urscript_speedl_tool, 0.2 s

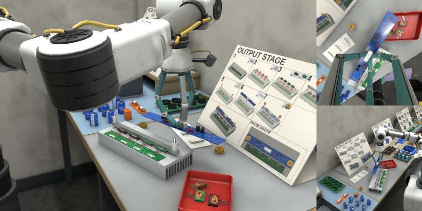R 52 345 756, 4 100 3, -72 5 -70, 10, tips 0 -15 199, 6 7 197, -6 7 197. Base. Camera 1246, 0 36 93, 100 0 0

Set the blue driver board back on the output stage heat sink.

speedl(in_tool([-0.216, 0.086, -0.031, 0.02, 0.00, -0.06]), a=5)
rq_move(255)
set_thumb([0.000, 0.000, 0.000])
set_index([0.000, 0.000, 0.000])
set_middle([0.000, 0.000, 0.000])
set_base([0.000, 0.000, 0.00])
